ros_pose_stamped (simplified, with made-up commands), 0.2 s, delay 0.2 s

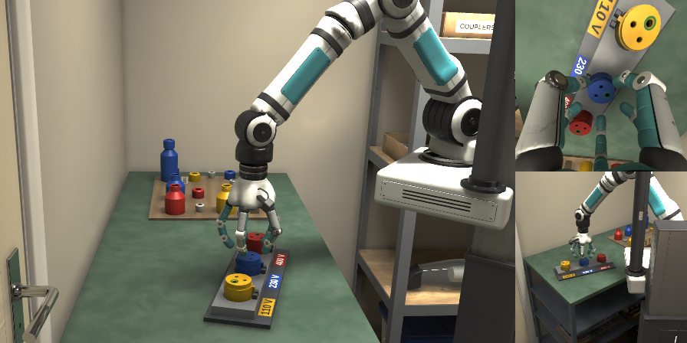R 349 440 98, 0 1 -100, 100 -4 0, 66, tips 0 -41 147, 39 -13 146, 24 33 147, -24 33 146, -39 -13 147. Base. Camera -265 1391 581, 51 -81 -27, -84 -55 4
pose: {position: {x: 0.3494, y: 0.4395, z: 0.0980}, orientation: {x: -0.722, y: -0.692, z: -0.003, w: 0.004}}
gripper: {position: 0.0661}
thumb: {thumb_x: 0.0000, thumb_y: -0.0407, thumb_z: 0.1468}
index: {index_x: 0.0393, index_y: -0.0127, index_z: 0.1464}
middle: {middle_x: 0.0241, middle_y: 0.0334, middle_z: 0.1465}
ring: {ring_x: -0.0242, ring_y: 0.0334, ring_z: 0.1463}
little: {little_x: -0.0394, little_y: -0.0129, little_z: 0.1468}
base: {forward: 0.0000, left: 0.0000, turn_left: 0.000}

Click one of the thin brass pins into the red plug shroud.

pose: {position: {x: 0.3494, y: 0.4395, z: 0.0979}, orientation: {x: -0.722, y: -0.692, z: -0.003, w: 0.004}}
gripper: {position: 0.1581}
thumb: {thumb_x: 0.0000, thumb_y: -0.0883, thumb_z: 0.1472}
index: {index_x: 0.1081, index_y: -0.0351, index_z: 0.1334}
middle: {middle_x: 0.0515, middle_y: 0.0712, middle_z: 0.1473}
ring: {ring_x: -0.0527, ring_y: 0.0726, ring_z: 0.1466}
little: {little_x: -0.1058, little_y: -0.0342, little_z: 0.1346}
